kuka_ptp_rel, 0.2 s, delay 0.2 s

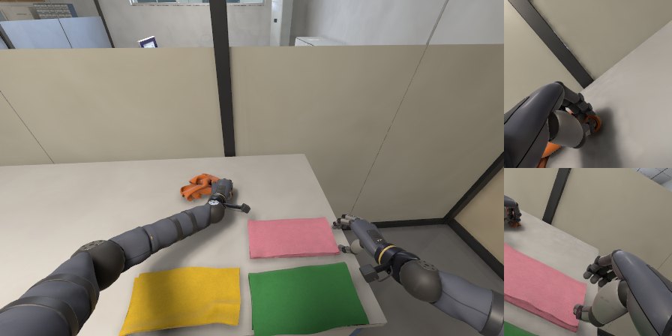R joints 5 72 -38 123 -11 -28 91, 493 -264 896, 44 28 -86, 88 6 47, 44, tips 15 17 125, 21 76 125, 4 76 126, -13 77 121, -27 79 109. L joints 56 18 -81 59 -19 -38 95, 754 98 821, 55 -3 -84, -84 4 -55, 0, tips 16 -45 120, 21 -59 125, 4 -58 124, -12 -56 122, -27 -58 110. Torso joints 712. Base. Head 0 38. Camera 137 0 1436, 79 0 -62, 0 -100 0

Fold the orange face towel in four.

L: PTP_REL {A1 0.10, A2 0.11, A3 -0.12, A4 0.20, A5 0.73, A6 -0.08, A7 -0.48}
L: SET_thumb({thumb_x 0.3, thumb_y -1.0, thumb_z -0.3})
L: SET_index({index_x -0.1, index_y 1.1, index_z -0.6})
L: SET_middle({middle_x -0.3, middle_y 1.8, middle_z 0.1})
L: SET_little({little_x 0.0, little_y 1.0, little_z 0.0})
